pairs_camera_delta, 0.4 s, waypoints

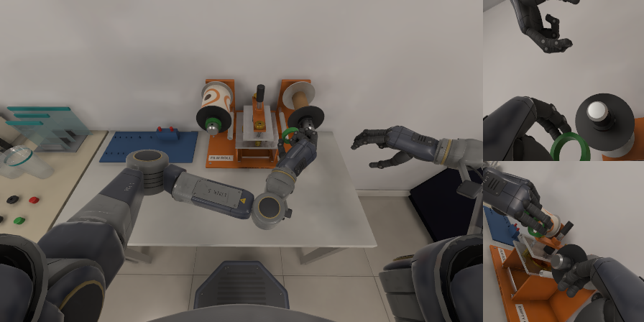R 353 -18 515, -36 27 89, -67 -74 -5, 60, tips 15 9 124, 24 84 125, 6 84 125, -10 40 66, -22 39 60. L 145 -65 518, -9 -69 72, -91 35 22, 45, tips 16 -16 124, 24 -76 125, 6 -76 125, -10 -42 56, -22 -42 51. Base. Head 0 54. Camera 670, 0 -58 -81

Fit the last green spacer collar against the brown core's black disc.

R: position x=+0 y=+0 z=+0 grip=+1 thumb thumb_x=+0 thumb_y=+0 thumb_z=+0 index index_x=+0 index_y=+0 index_z=+0 middle middle_x=+0 middle_y=+0 middle_z=+0 ring ring_x=+0 ring_y=+0 ring_z=-1 little little_x=+0 little_y=+0 little_z=+0 | L: position x=+70 y=+5 z=+38 rotation rx=+4.5 ry=-1.7 rz=+11.3 grip=-14 thumb thumb_x=+1 thumb_y=-18 thumb_z=-3 index index_x=-1 index_y=+9 index_z=-1 middle middle_x=+0 middle_y=+9 middle_z=-3 ring ring_x=+0 ring_y=+1 ring_z=+1 little little_x=+1 little_y=+1 little_z=+1 | base forward=+0 left=+0 turn_left=+0.0
